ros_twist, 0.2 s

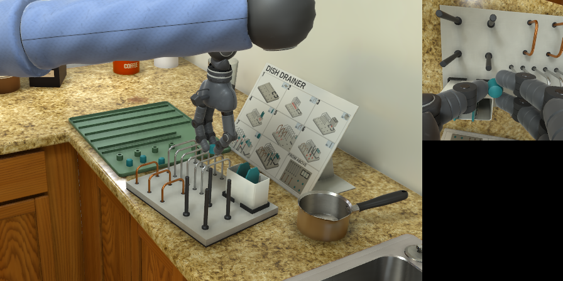R 608 -430 198, 1 4 -100, 22 98 4, 7, tips 0 -16 176, 15 13 178, -15 15 178. Base. Camera -489 -1189 839, 74 52 -43, 59 -81 4

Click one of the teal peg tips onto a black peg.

twist: {linear: {x: -0.015, y: -0.029, z: -0.058}, angular: {x: 0.01, y: -0.02, z: -0.05}}
gripper: {position: 0.000}
thumb: {thumb_x: 0.000, thumb_y: 0.000, thumb_z: 0.000}
index: {index_x: 0.000, index_y: 0.000, index_z: 0.000}
middle: {middle_x: 0.000, middle_y: 0.000, middle_z: 0.000}
cmd_vel: {linear: {x: 0.000, y: 0.000}, angular: {z: 0.00}}
